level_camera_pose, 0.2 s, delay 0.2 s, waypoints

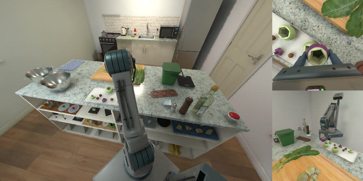R -103 528 671, -8 99 15, 88 0 48, 72. Base. Head -45 42. Camera 639, 0 67 74, 100 0 0
R474632418492599515588500548072 B500500500 E500500

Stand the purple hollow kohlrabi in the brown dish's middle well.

R502632417493599515590499543065 E501500
